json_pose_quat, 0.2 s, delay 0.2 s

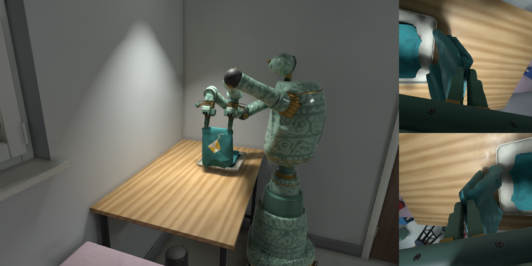R 501 129 285, 3 34 -94, -9 -93 -34, 7. L 356 140 287, 4 34 -94, 9 93 35, 7. Base. Camera 162 1559 704, 25 -92 -30, -96 -26 2
{"right": {"position": [0.501, 0.129, 0.285], "rotation": [0.175, -0.984, 0.046, -0.006], "gripper": 0.007}, "left": {"position": [0.356, 0.140, 0.287], "rotation": [0.012, 0.046, 0.983, 0.175], "gripper": 0.007}, "base": [0.000, 0.000, 0.000]}

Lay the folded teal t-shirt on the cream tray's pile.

{"right": {"position": [0.502, 0.123, 0.280]}, "left": {"position": [0.357, 0.134, 0.281]}}
